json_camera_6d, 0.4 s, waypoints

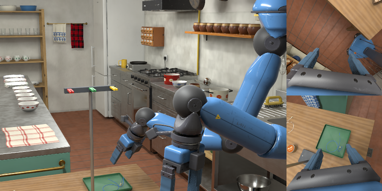R -88 247 1573, -43 74 52, 66 -14 74, 76. L 86 233 915, -7 98 19, 66 -9 74, 94. Camera 1535, 0 -98 -19
{"right": {"position": [-0.088, 0.247, 1.573], "rotation": [-0.620, -0.659, 0.426, 0.657, -0.139, 0.741], "gripper": 0.076}, "left": {"position": [0.086, 0.233, 0.915], "rotation": [-0.746, -0.180, 0.641, 0.661, -0.092, 0.744], "gripper": 0.094}}

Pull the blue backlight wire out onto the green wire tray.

{"right": {"position": [-0.085, 0.239, 1.570], "rotation": [-0.611, -0.676, 0.412, 0.657, -0.141, 0.741], "gripper": 0.076}, "left": {"position": [0.086, 0.233, 0.915], "rotation": [-0.746, -0.180, 0.641, 0.661, -0.092, 0.744], "gripper": 0.094}}
